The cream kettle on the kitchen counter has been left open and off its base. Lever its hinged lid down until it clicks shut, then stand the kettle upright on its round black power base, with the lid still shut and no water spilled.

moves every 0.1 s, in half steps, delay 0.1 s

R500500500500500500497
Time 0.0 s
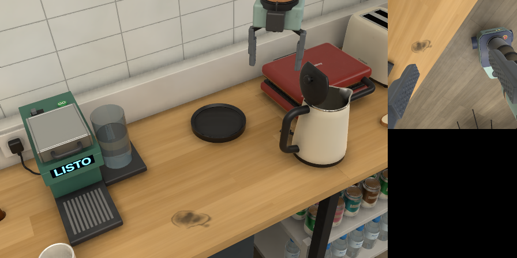C540 R534617434500600500595500470080e574530353

R504508506500506500500
R507520519500514500491
R513540539500530500500
R520560558500542500494
R525576572500554500500
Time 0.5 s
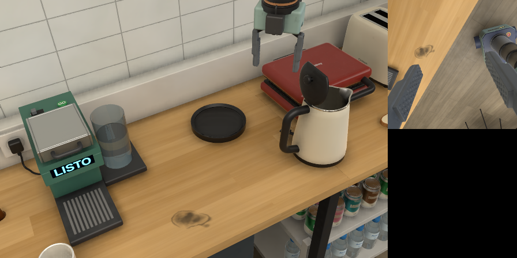C540 R535623439500600500590500456065e573533358

R529584578500560500493
R528588582502564500500
R528588582502564500495
R528586580502562500500
R527580578500558500500
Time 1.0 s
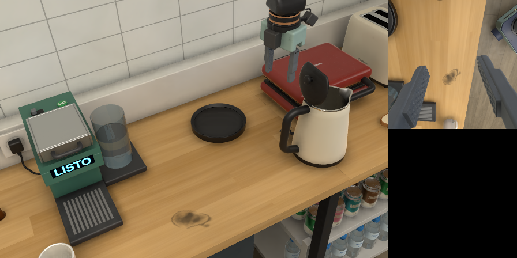C540 R541640455500600500564500423053e569543371

R524568564500548500497
R517550547500536500500
R512530527502522500500
R505512512
hold
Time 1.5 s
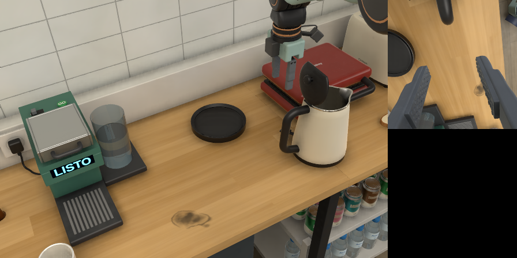C540 R545653467500600500538500407050e566557382

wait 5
R500498498
hold
hold
hold
R518500507
R537500515
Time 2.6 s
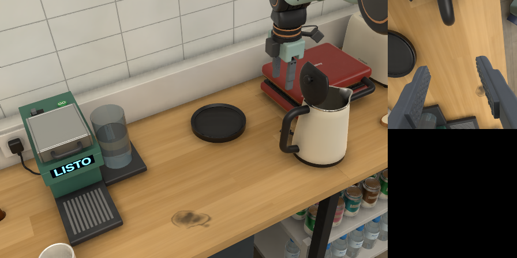C540 R545653467500600500538500407050e566556382

R562502526
R576504531
R580506534
R578506532
R574506529
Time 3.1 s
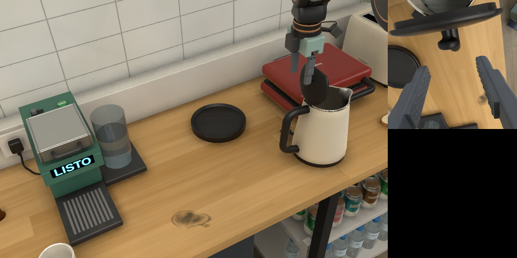C540 R561654474500600500538500407050e574560387

R570506527
R566510527
R566514527
R562526524
R557536520
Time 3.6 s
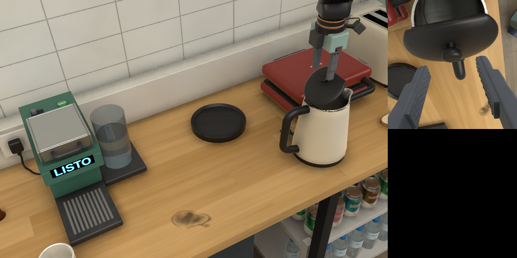C540 R574656480500600500538500407050e579563390

R545550517
R533558512
R522564508
R512562503
R504550500
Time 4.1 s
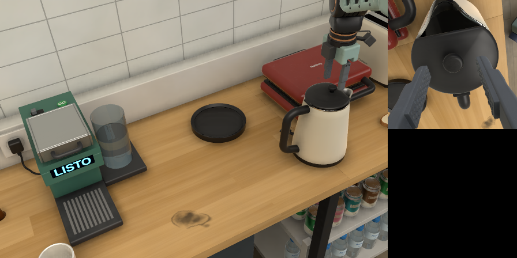C540 R583669483500600500538500407050e584572396

R500538500
R500528500
R500524500
R500518500
hold
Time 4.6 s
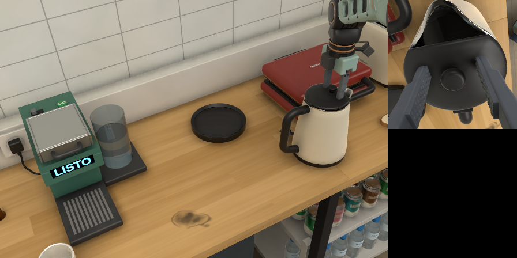C540 R583674483500600500538500407048e584575397

hold
hold
R494494498
R486476495
R473464490505500492500
R459460483509500483500
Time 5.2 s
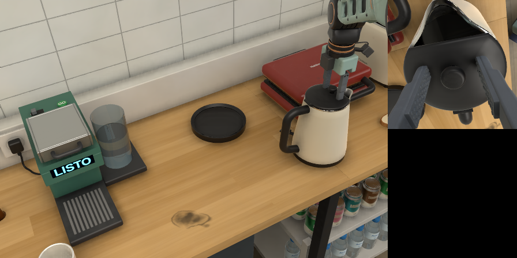C540 R582673483500600500538500407050e583572396

R444478476512500471500
R432498473514500465500
R426508471515500459500
R424512469517500459500
R426510469517500459500
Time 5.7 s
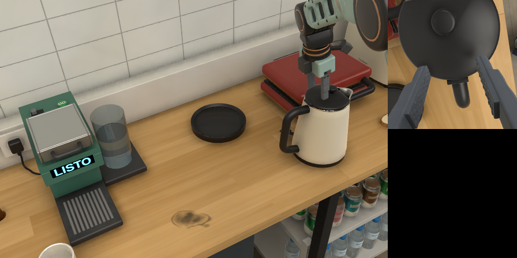C540 R571670478520598508538500407050e566567390

R432508471515500463500
R445506478512500469500
R461504485508500478500
R481502491505500486500
hold
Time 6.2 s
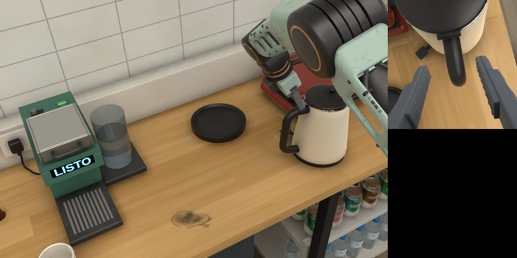C540 R556672472545587518538500407050e542571381

hold
R500500500
hold
R500502500500500500494
R506512502
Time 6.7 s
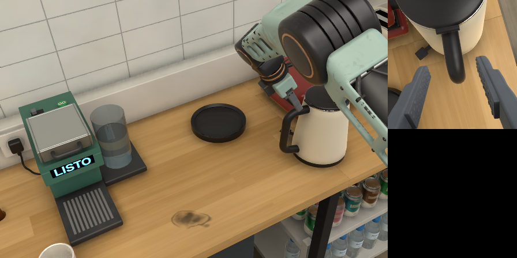C540 R556672472547586519538500407050e541572381

R514528505500500500484
R525550510
R531566512
R535572512
R535568512
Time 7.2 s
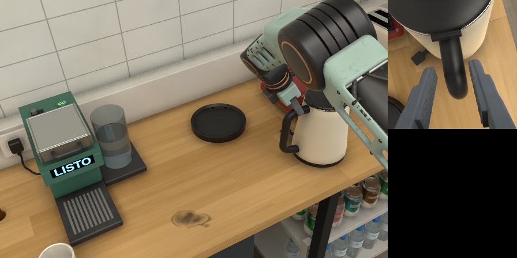C540 R561683474547586519538500407034e542578385

R529554512
R521540510
R516528505
R512522503
R508514503
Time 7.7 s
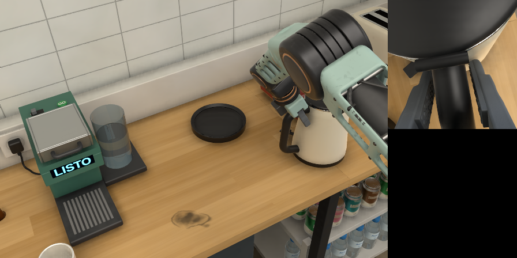C540 R565692476547586519538500407033e544584388

hold
hold
R506506502500500502467
hold
hold
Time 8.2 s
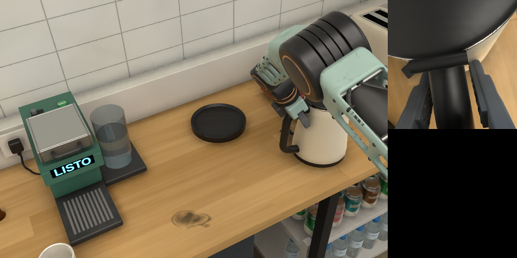C540 R565693476546587518537500407033e544585389

hold
hold
R506500502500500498500
hold
hold
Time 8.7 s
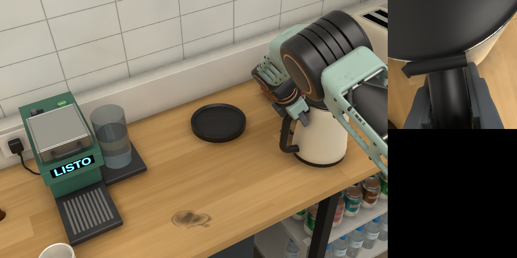C540 R566693476546587519538500407024e544585389

R506486502
R504470500
R500448494
R489428487502498498500
R467420484504488494500
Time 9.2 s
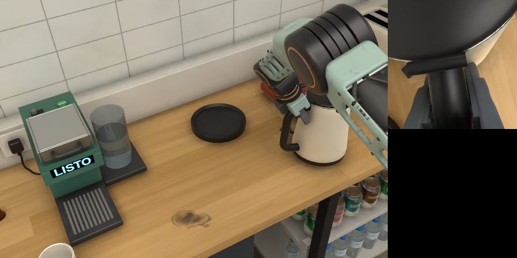C540 R566688476544588517538500407024e546580388

R439424486504476494500
R406446495502460494500
R383466506502448496500
R372484521502442496500
R373490535504440496500
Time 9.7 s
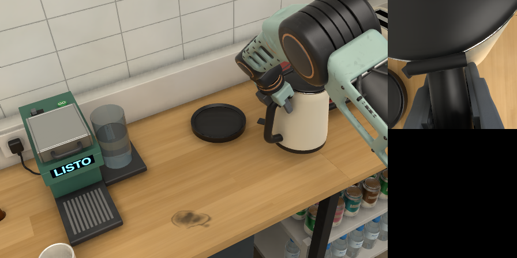C540 R549679475538588529560500420024e542573381

R386488548504438496500
R398490555504436496500
R401490565504436496500
R401488575506436496500
R402488579506436496500
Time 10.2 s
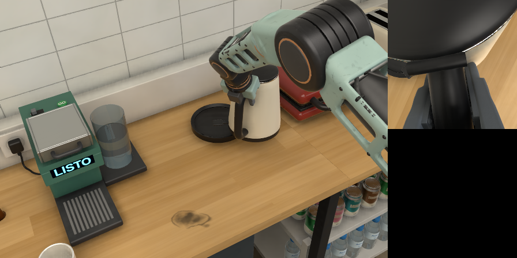C540 R522679488518588544593500462024e542579385

R407488574506440498500
R430490559506452498500
R451494543508464499500
R470502526508480499500
R481508517
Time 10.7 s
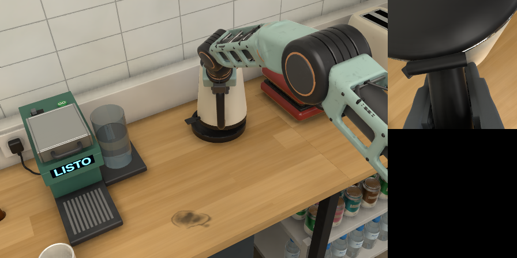C540 R507680499502588548600500496024e546590392

R491506509
hold
R498488500508500501500
R500486500510500501500
hold
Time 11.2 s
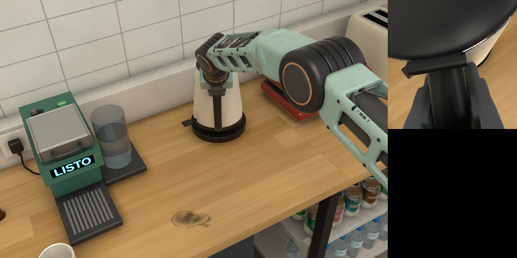C540 R505683501501588548600500498024e546596393

hold
R498488498
R498488500508500501500
R500500500
R500512500
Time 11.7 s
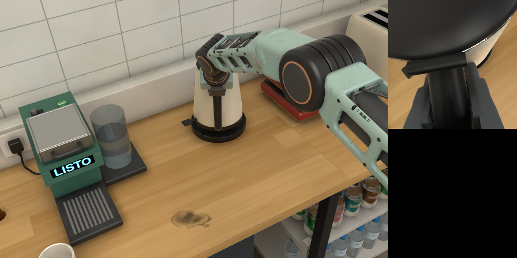C540 R505683501501587550600500498024e545595393

R500522498
R500520498
R500514500
R500510500
R500504500
